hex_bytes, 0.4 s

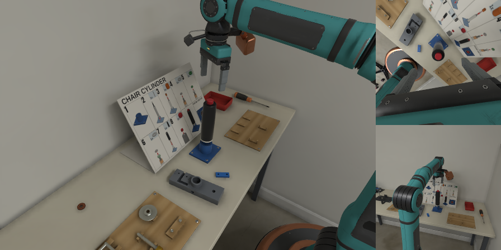R 90 347 718, 0 100 0, -43 0 91, 110. Base. Camera 1455, 2 60 80, 100 -3 0

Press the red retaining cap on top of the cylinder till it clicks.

done
